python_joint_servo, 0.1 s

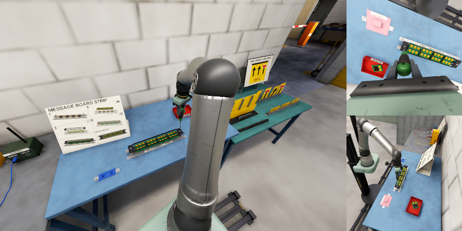R joints 52 20 21 100 -6 59 -43, 453 -289 226, 6 0 -100, -22 98 -1, 31. Torso joints 554. Base. Camera 0 100 714, 61 -44 -66, -59 -81 0
arm.servo_j([0.916, 0.354, 0.364, 1.741, -0.109, 1.024, -0.744])
arm.gripper.move(0.031)
torso.move(0.554)
base.move(0.000, 0.000, 0.000)

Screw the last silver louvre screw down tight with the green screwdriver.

arm.servo_j([0.918, 0.359, 0.367, 1.747, -0.112, 1.015, -0.775])
arm.gripper.move(0.022)
